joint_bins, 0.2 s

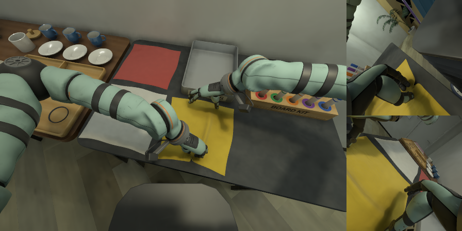R joints 79 69 -76 117 98 -45 0, 468 -113 32, 6 1 -100, 26 97 2, 81, tips 13 -10 103, 18 89 104, 3 89 106. L joints 88 37 -86 127 80 -51 21, 292 -63 16, 3 -4 -100, 26 97 -3, 12, tips 12 -27 104, 18 -51 105, 4 -51 105. Torso joints 172. Base. Head 0 49. Camera 182 -1 468, 48 0 -88, 0 -100 0

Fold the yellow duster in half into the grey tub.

127 127 129 125 136 128 120 255 128 128 128 128 128 128 128 128 128 126 127 127 127 126 128 128 38 128 128 128 128 128 128 128 128 128 128 128 128 128 128 128
